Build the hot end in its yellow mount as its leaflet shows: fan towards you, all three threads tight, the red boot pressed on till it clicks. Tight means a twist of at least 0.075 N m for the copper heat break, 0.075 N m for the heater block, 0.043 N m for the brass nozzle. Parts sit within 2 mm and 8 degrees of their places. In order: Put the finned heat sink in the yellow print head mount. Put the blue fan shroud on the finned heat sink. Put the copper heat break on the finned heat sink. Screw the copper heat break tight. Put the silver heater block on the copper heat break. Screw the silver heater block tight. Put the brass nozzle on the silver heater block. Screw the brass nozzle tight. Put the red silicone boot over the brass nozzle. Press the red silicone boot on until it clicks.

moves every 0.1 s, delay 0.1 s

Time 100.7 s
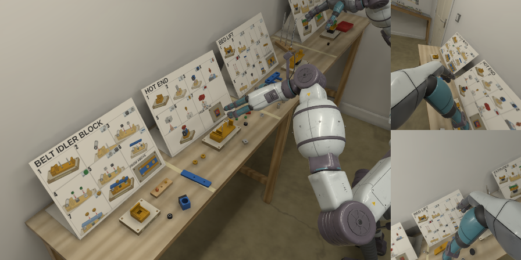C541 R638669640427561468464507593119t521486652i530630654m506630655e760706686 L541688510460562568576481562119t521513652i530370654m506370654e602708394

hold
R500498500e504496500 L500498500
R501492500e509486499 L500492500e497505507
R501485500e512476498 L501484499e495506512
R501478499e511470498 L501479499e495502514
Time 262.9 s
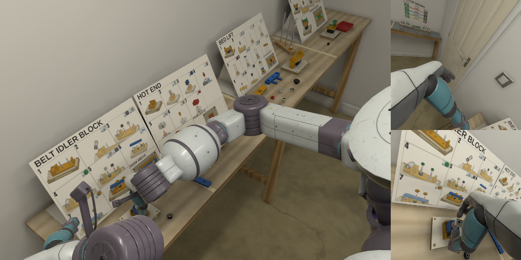C541 R452736431500600500460500592023t524527633i525587635m509553588e545685486 L427649338458562566574481564119t521514652i530370654m506370654e487698248

R500499501500479500500m500501504e514489517
R499499501499457500500t500501500
R500499502499443500500e542481540
R500499501499441500500
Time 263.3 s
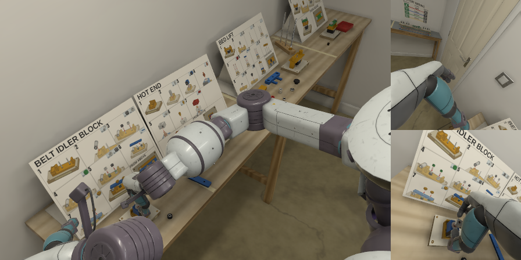C541 R451736431501600501429500570023t524528633i525588635m509555593e554680496 L427649338458562567574481564119t521514652i530370654m506370654e487698248

R500499501499445501500e539485530
R498500500498449501500e532483524
R498500500497454500500e523480518
R499500500497459500500
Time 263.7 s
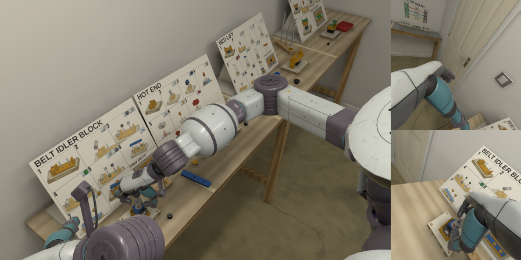C541 R451736431501600502400501503022t524529633i525588635m509555593e566673505 L427649339458562567574481564119t521514652i530370654m506370654e487698248

R499499500498463500500
R499499501498465500500
R499499500498465500500
R499500499498465500500e494502496
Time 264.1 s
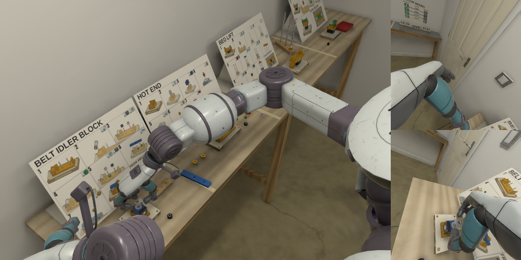C541 R451736431501600502409501459022t524529633i525588635m509555593e567671506 L427649339458562566574481564119t521514652i530370654m506370654e487698248

R499500498498465500500
R499500499499464500500e483506489
R499501499499462499500e478506485
R499499498499460499500
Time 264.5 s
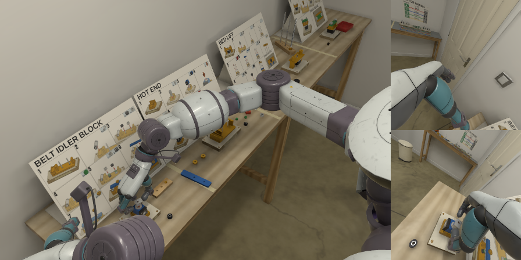C541 R450736431500600501439500421022t524529633i525588635m509555593e564673504 L427649339458562566574481564119t521514652i530370654m506370654e487698248

R499500498499456499500
R500501497500450499500e457506467
R500500497500444499500
R500499497501441499500e449493455
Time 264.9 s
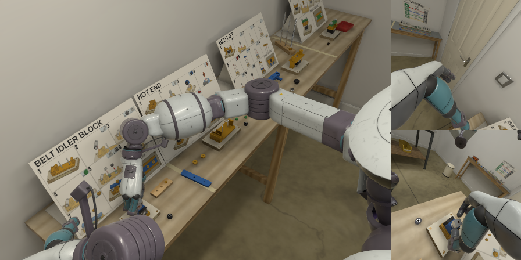C541 R450736431499600500505500400022t524529633i525588635m509555593e547676491 L427649339458562566574481565119t521514652i530370654m506370654e487698248

R501500497501440499500t499503500i500497500
R501499498502440499500t500505500i501495500e453486452
R501499498502450498500i501495500
R500498499502472498500i500495500
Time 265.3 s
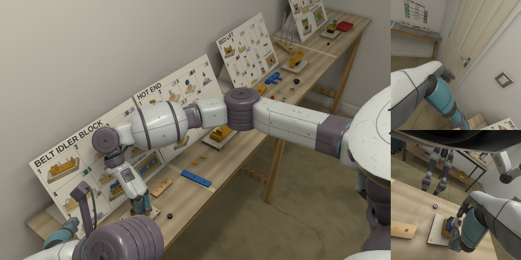C541 R451736430498600498576500435017t524532633i526584635m509555593e531672474 L427649339458562566574481565119t521514652i530370654m506370654e487698248

R501500500502490498500i500495500
Rt500502500i501495500
Rt500503500i501495500
Rt500503500i501495500
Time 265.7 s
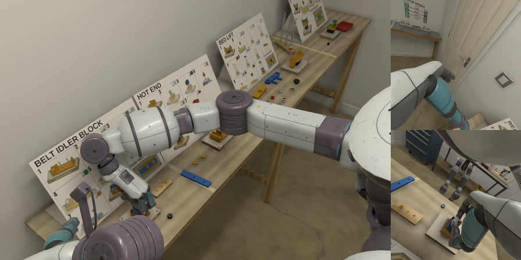C541 R451736430500600500585500448011t524535633i526578635m509555593e529672472 L427649339458562566574481564119t521514652i530370654m506370654e487698248

R499500499500505500500t500503500i500495500
R499500499500515500500t500500499i500499499
R500500501500529500500t500502498i500498498m500500498e516504520
R500501502500543501500t500504498i501496498m500499496
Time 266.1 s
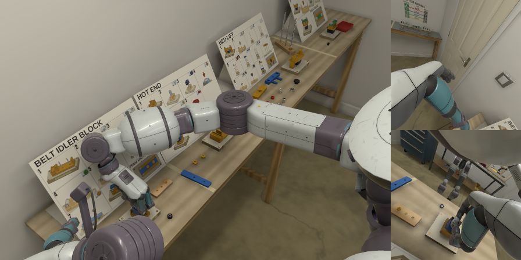C541 R451736429500600500578500437008t524536633i527575635m509555593e532673475 L427649338458562567574481564119t521514652i530370654m506370654e487698248

R499500503500553501500t501505498i501496498e539508542
R500500502499557501500t501506499i501495499m500500496
R500499502498556501500m500500496e548504544
R500499502498554501500m500500496
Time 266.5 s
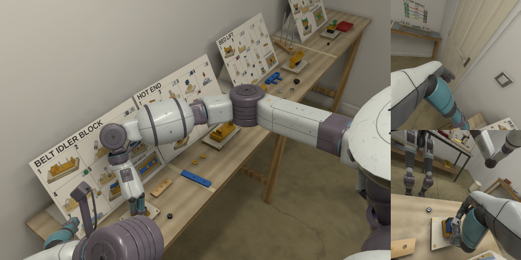C541 R450736430501600502517502402004t524539632i527573634m509554588e547675491 L427649339458562567574481564119t521514652i530370654m506370654e487698248

R500500502498551502500t501506498i501494498m500500496e543490536
R501500501498546502500m500500496e537483530
R501500502499541502500m500500496
R501500501499538502500
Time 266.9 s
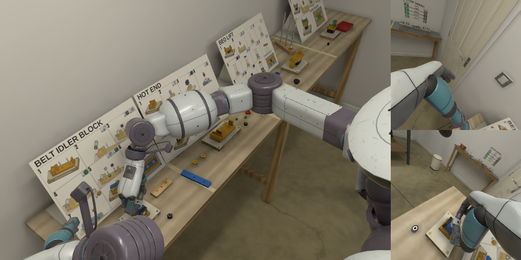C541 R450736431501600501452501412004t524539633i527572635m509554582e561669503 L427649339458562567574481564119t521514652i530370654m506370654e487698248

R501500501499536502500m500501497e517481513
R502500500499534501500e515490510
R502500500500534501500e513510506
R501501500500536501500e512533502
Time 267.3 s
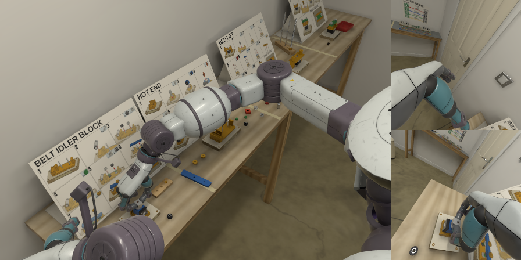C541 R450736431501600500416501446004t524539633i527572635m509555579e567666506 L427649338458562567574481564119t521514652i530370654m506370654e487698248

R501501501500538501500e508547496
R501500501501541501500e501545491
R501500500501544501500
R501500500502548501500
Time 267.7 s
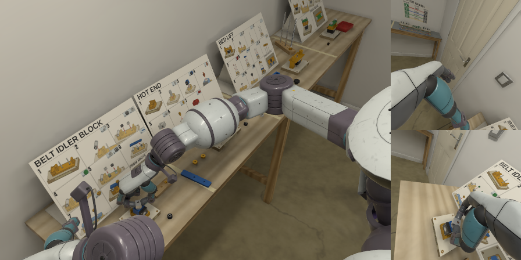C541 R451736432501600499400501497004t524539633i527572635m509555579e567682504 L427649339458562566574481564119t521514652i530370654m506370654e487698248

R501500499502551500500e470514477
R501500499502555500500t502506498m500501500
R501500499502557499500t501503499i500498499e456514463
R502501498502557499500t500499500i500500499m500499500e455511460
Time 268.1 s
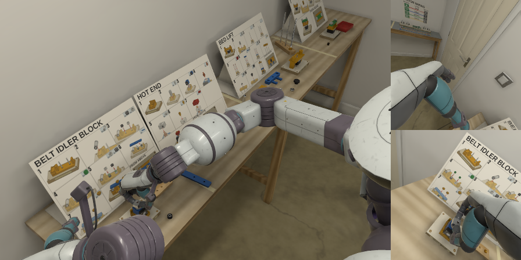C541 R451736432499600498423501563005t524539633i527572635m509556579e555689493 L427649339458562566574481564119t521514652i530370654m506370654e487698248

R501499498503541499500i500501500m500499500e465499470
R501499498503520499500t500499500e480491485
Rt500499500i500501500
R501501501t500498500i500502500
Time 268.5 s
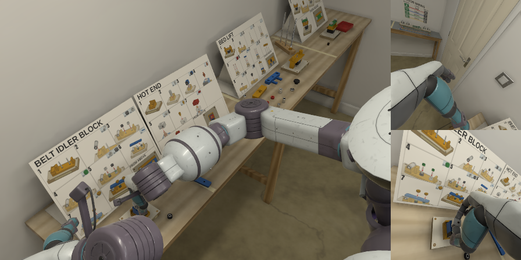C541 R451736431499600499460500592007t523537633i527574635m509555579e546688486 L427649338458562566574481564119t521514652i530370654m506370654e487698248

Rt500494500i499507500m500500502
Rt500492502i498511500m500500507
R500500500t501492501i498511500m500500507
Rt501496500m500500508
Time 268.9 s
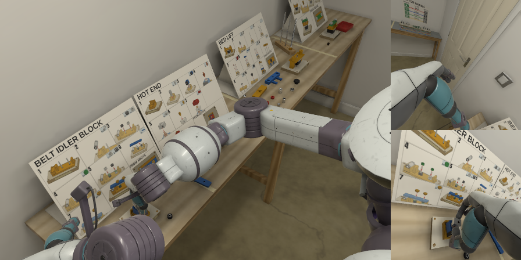C541 R452736431500600500460500592019t523530634i526583635m509555583e546688486 L427649339458562566574481564119t521514652i530370654m506370654e487698248

Rt501500499m500500507
R500500500500493500500m500500506
R499500501500473500500e519488522
R499499502499453500500
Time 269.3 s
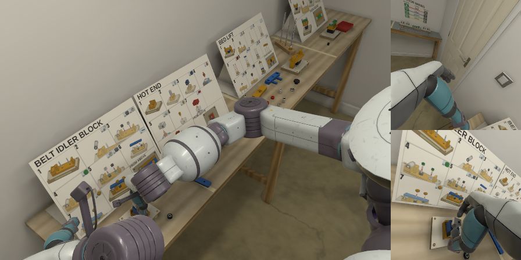C541 R452736431500600500454500589022t524528633i525588635m509554592e548686489 L427649338458562566574481564119t521514652i530370654m506370654e487698248

R499498502499442500500e543481540
R500499501499441500500
R499499500498446501500e538486529
R499501500497450501500e530483523
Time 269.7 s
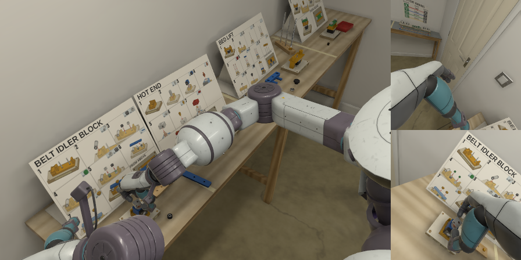C541 R451736432501600502405501531022t524529633i525588635m509555593e563679502 L427649339458562567574481564119t521514652i530370654m506370654e487698248

R499500500497455501500e521480517
R499500500498460500500
R499499499498463500500
R499500500498464500500
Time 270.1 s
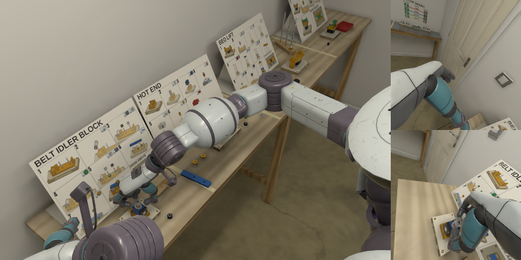C541 R451736431501600502404501472022t524529633i525588635m509555593e568673506 L427649339458562567574481564119t521514652i530370654m506370654e487698248

R498500500498464500500
R498500499498465500500
R499500498498465500500e486505491
R500500499499463499500e481503488
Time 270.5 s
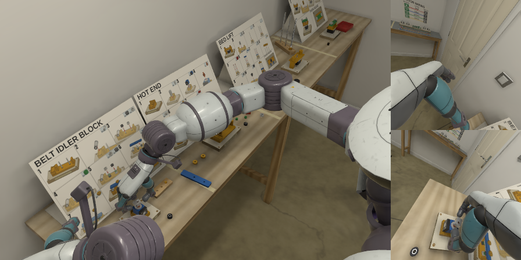C541 R450736431500600501425501434022t524529633i525588635m509555593e566674505 L427649339458562566574481564119t521514652i530370654m506370654e487698248

R499499498499460499500
R499500498499458499500e470507478
R500501497499452499500
R500500498500446499500e455500464
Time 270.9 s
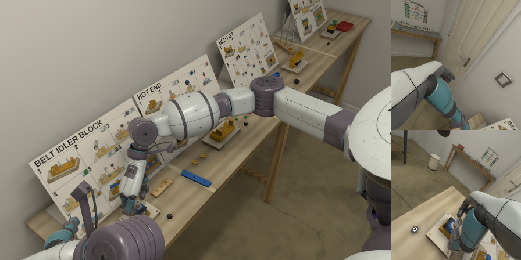C541 R450736431499600500477500403022t524529633i525588635m509555593e554677496 L427649339458562566574481564119t521514652i530370654m506370654e487698248

R500501497500442499500
R500500497501441499500t500501500i500499500e449492453
R501499497502440499500t500505500i501495500
R501498498502442499500e458485455
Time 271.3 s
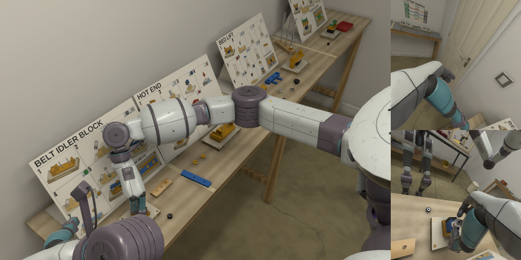C541 R450736430498600498553500415021t524529633i525587635m509555593e536675480 L427649339458562566574481565119t521514652i530370654m506370654e487698248

R501499498502460498500i501495500
Ri500495500
Rt500501500i500495500
Rt499502500i500495500
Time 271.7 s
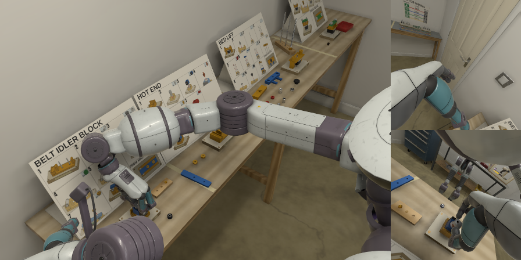C541 R451736430499600499585500447013t524534633i526580635m509555593e529672472 L427649338458562566574481564119t521514652i530370654m506370654e487698248

Rt500503500i501495500
Rt500504500i501495500
R500500499500509500500t500504500i500500501
R500500500500521500500t500501499i500499499
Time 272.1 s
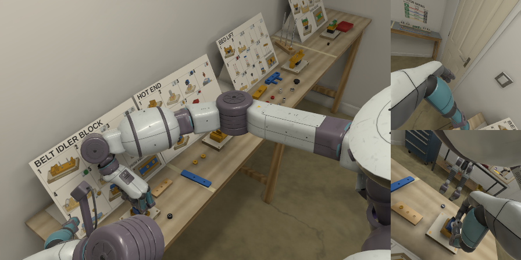C541 R451736430500600500585500447008t524536634i527575636m509555593e530673473 L427649338458562566574481564119t521514652i530370654m506370654e487698248

R500501502500537500500t500502498i500496498m500500497e522508526
R499501503500549500500t501504498i501494497m500499496
R499500503499555500500t501504498m500500496e542508543
R499500502498557501500t501506498i501495498m500500496
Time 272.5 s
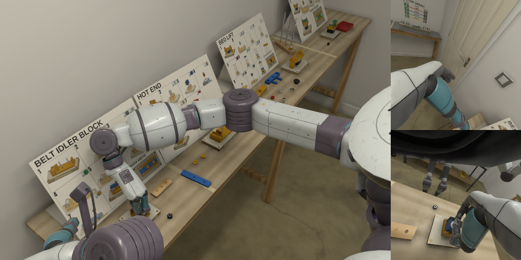C541 R450736430501600502545501411005t524538633i527573634m509554589e540676485 L427649339458562567574481564119t521514652i530370654m506370654e487698248

R500500502498556502500i501495499m500500496e550502544
R501499502499555502500m500500496e547493540
R501498502499550502500m500500496e541485534
R501500501498544502500m500500496
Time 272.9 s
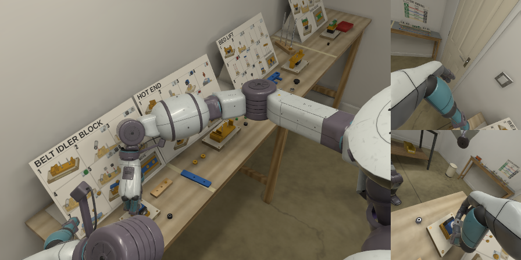C541 R450736431501600502471502404004t524539633i527572635m509554584e557673500 L427649339458562567574481564119t521514652i530370654m506370654e487698248

R501500501498539502500m500500496e527485520
R501500501499536502500
R501500501499535502500m500501498
R501500500499534501500e513504507
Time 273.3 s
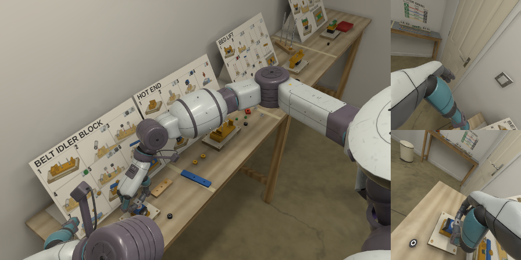C541 R450736431501600501426501433004t524539633i527572635m509555580e565667506 L427649339458562567574481564119t521514652i530370654m506370654e487698248

R501500500500535501500e512525503
R501501500500537501500e509540498
R501500501501540501500
R501500501501543501500
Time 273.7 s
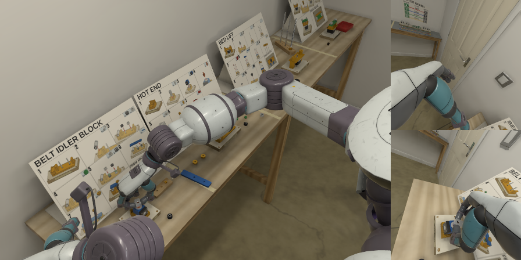C541 R451736431501600499403500476005t524539633i527572635m509555579e568678505 L427649339458562567574481564119t521514652i530370654m506370654e487698248

R501499500502546501500
R502501499501550500500
R501500499502554500500e465515473
R501500499502556500500t501503499i500497499
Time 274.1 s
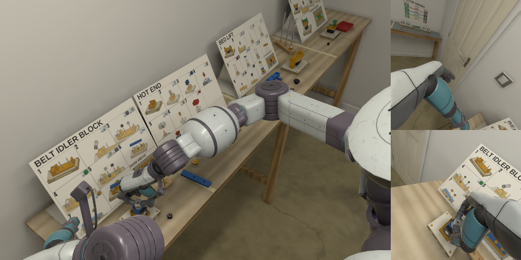C541 R451736432500600498408501540005t524539633i527572635m509555579e560684499 L427649339458562566574481564119t521514652i530370654m506370654e487698249

R501499498502557499500t500501500i500499500e455514460
R501500498502549499500t500499500i500501500e459503464
R501500498503529499500e473492479
Rt500499500i500501500
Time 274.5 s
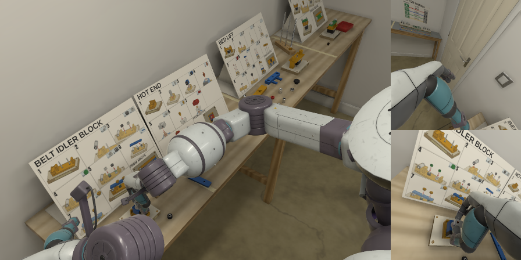C541 R451736431499600498457501590007t523538633i527573635m509555579e546687487 L427649338458562566574481564119t521514652i530370654m506370654e487698248

Rt500499500i500501500
Rt501495500i500504499
Rt501493500i499511500m500499506
Rt501491500i498513500m500500507
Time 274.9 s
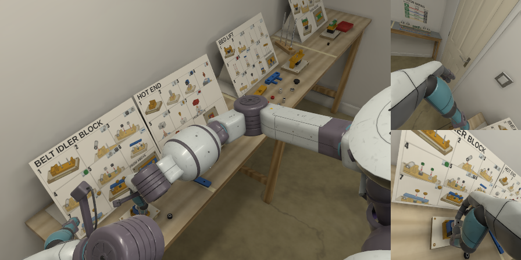C541 R452736431500600500460500592012t524534633i527577635m509555579e545686486 L427649339458562566574481564119t521514652i530370654m506370654e487698248

Rt500495500i498509500m500500507
Rt500499500m500500507
R500500501500499500500m500499506
R499500501500482500500e512490515
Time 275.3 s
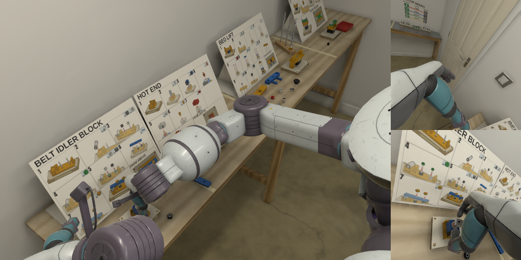C541 R452736431500600500460500592023t524528633i525588635m509555588e545686486 L427649338458562566574481564119t521514652i530370654m506370654e487698248

R499499501500459500500m500500502
R499498502499444500500e541481539
R500499502499440500500
R500499501498444501500e541486531
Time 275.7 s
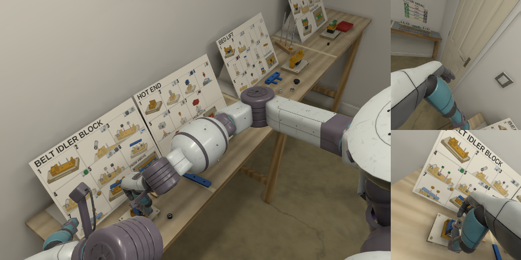C541 R451736432501600501417500556022t524529633i525588635m509554592e558679499 L427649339458562567574481564119t521514652i530370654m506370654e487698248

R499500500498449501500e532484524
R498499499498454501500e522478518
R499500500498458500500
R499499500497462500500
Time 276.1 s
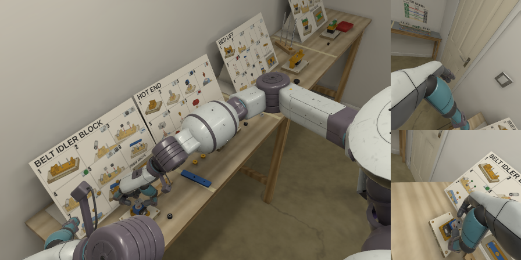C541 R451737431500600502400501490022t524529633i525588635m509554592e567672506 L427649338458562567574481564119t521514652i530370654m506370654e487698248

R499499501497464500500
R499499500498464500500
R498499499498464500500
R498499498498464500500
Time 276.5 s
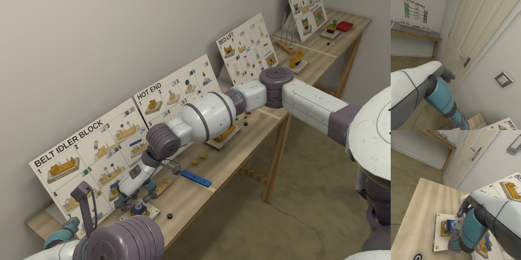C541 R451736431500600501418501443022t524529633i525588635m509554592e566672506 L427649339458562566574481564119t521514652i530370654m506370654e487698248

R499500499499464500500e484503490
R499500498499462500500
R499500498500461499500e473506481
R500501498500456499500
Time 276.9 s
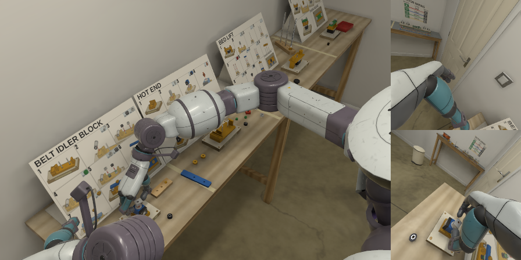C541 R450736431499600500456500410022t524529633i525588635m509554592e559674500 L427649339458562566574481564119t521514652i530370654m506370654e487698248

R499499498500450499500e458504467
R500500497500444499500
R500499497500441499500e449493455
R501500497501440498500t500503500i500497500
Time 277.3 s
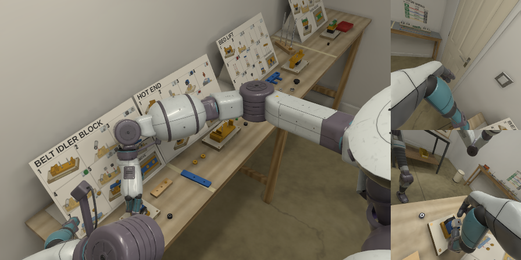C541 R450736430498600499525500403022t524529633i525588635m509554592e543676487 L427649339458562566574481565119t521514652i530370654m506370654e487698248

R501499498502440498500t500505500i500495500e455487452
R501499498502450498500
R501499499502472499500i500495500
R501499499502490499500i500496500
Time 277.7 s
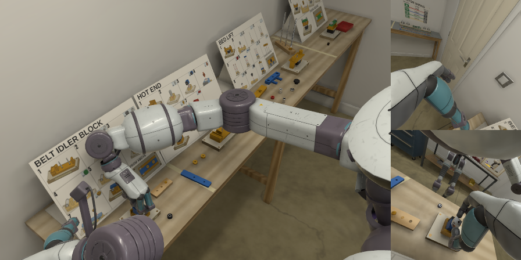C541 R451736430499600498584500445015t524533633i526583635m509554592e530672473 L427649338458562566574481565119t521514652i530370654m506370654e487698248

R501499501t500501500i500495500
Rt500502500i500495500
Rt500503500i500495500
R499500499500505500500t500504500i500495500
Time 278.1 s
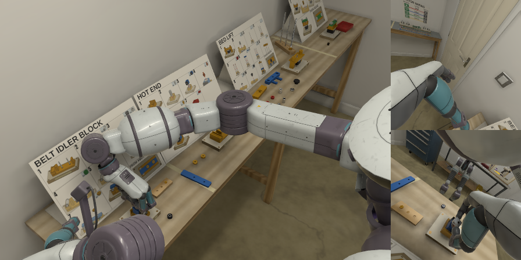C541 R451736430500600500585500448010t524535633i526577635m509554592e529672472 L427649339458562566574481564119t521514652i530370654m506370654e487698248

R499500499500515500500t500501500i500500501
R499501501500529500500i500499499e516504519
R499501502500543500500t501502499i501497498m500500497
R499500502499553500500t501506498i501493497m500499496e538507541
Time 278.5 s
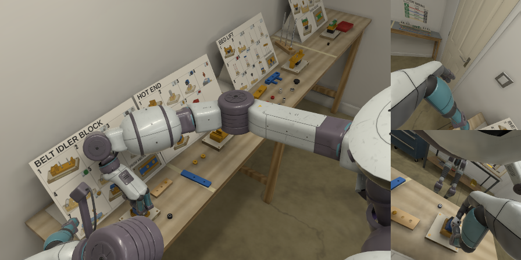C541 R451736429500600501574500432008t524537633i526576635m509554592e532673475 L427649338458562567574481564119t521514652i530370654m506370654e487698248

R500500502499557501500m500500496
R500499503499556501500t501506499m500500496e549504545
R501499502498554502500t501506498i501495499m500500496
R501499501498551502500m500500496e544491536
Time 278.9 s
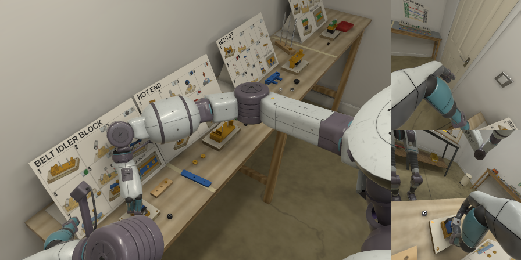C541 R450736430501600502499502400004t524539633i527572634m509554587e552675495 L427649339458562567574481564119t521514652i530370654m506370654e487698248

R501500501498546502500t501506498m500500496e536483529
R500500502499541502500i501494498m500500496
R501500501499538502500
R501500501499536502500m500501497e518481514
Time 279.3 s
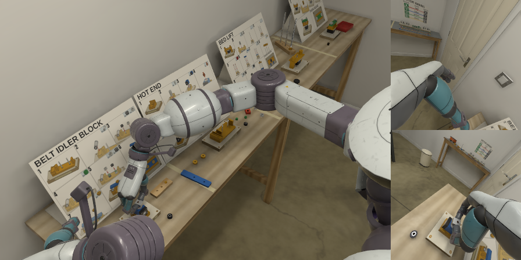C541 R450736431501600501441501420004t524539633i527572635m509554582e563668504 L427649338458562567574481564119t521514652i530370654m506370654e487698248

R502500501499534501500e514490510
R502500500499533501500e511510505
R501501500500536501500e511533501
R501501500501539501500e508547496
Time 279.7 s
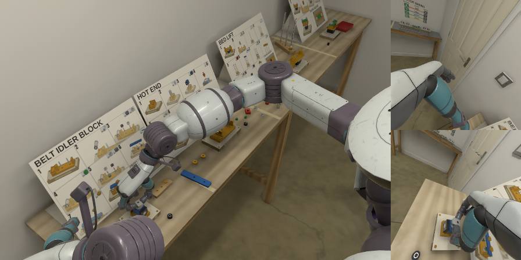C541 R450736431501600499410501456004t524539633i527572635m509555579e568670506 L427649338458562567574481564119t521514652i530370654m506370654e487698248

R501500500501541501500e501546491
R501500500501544501500
R501500500501548500500
R501500499502552500500e470514477
